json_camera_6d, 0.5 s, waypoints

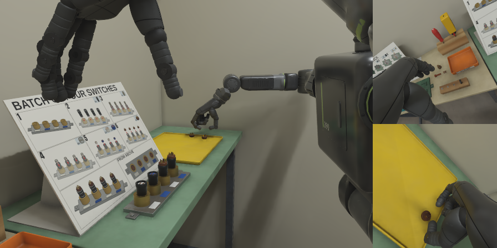R 78 27 1249, 1 98 22, -99 -2 17, 17, tips 17 24 107, 17 70 108, 6 43 74, -10 40 66, -21 39 59. L -72 -38 315, 2 98 22, 99 1 -13, 96, tips 15 12 123, 21 -106 124, 4 -106 125, -13 -107 122, -28 -104 102. Base. Camera 343, -2 -98 -22
{"right": {"position": [0.078, 0.027, 1.249], "rotation": [-0.167, 0.216, -0.962, -0.986, -0.022, 0.166], "gripper": 0.017, "thumb": [0.017, 0.024, 0.107], "index": [0.017, 0.070, 0.108], "middle": [0.006, 0.043, 0.074], "ring": [-0.010, 0.040, 0.066], "little": [-0.021, 0.039, 0.059]}, "left": {"position": [-0.072, -0.038, 0.315], "rotation": [0.133, -0.222, 0.966, 0.991, 0.013, -0.133], "gripper": 0.096, "thumb": [0.015, 0.012, 0.123], "index": [0.021, -0.106, 0.124], "middle": [0.004, -0.106, 0.125], "ring": [-0.013, -0.107, 0.122], "little": [-0.028, -0.104, 0.102]}, "base": [0.000, 0.000, 0.000]}

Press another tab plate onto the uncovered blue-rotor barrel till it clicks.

{"right": {"position": [0.079, 0.040, 1.253], "rotation": [-0.171, 0.219, -0.961, -0.985, -0.025, 0.170], "gripper": 0.017, "thumb": [0.017, 0.024, 0.107], "index": [0.017, 0.070, 0.108], "middle": [0.006, 0.043, 0.074], "ring": [-0.010, 0.040, 0.065], "little": [-0.021, 0.039, 0.059]}, "left": {"position": [-0.072, -0.038, 0.315], "rotation": [0.133, -0.222, 0.966, 0.991, 0.012, -0.134], "gripper": 0.096, "thumb": [0.015, 0.012, 0.123], "index": [0.021, -0.106, 0.124], "middle": [0.004, -0.106, 0.125], "ring": [-0.013, -0.107, 0.122], "little": [-0.028, -0.104, 0.102]}, "base": [0.000, 0.000, 0.000]}
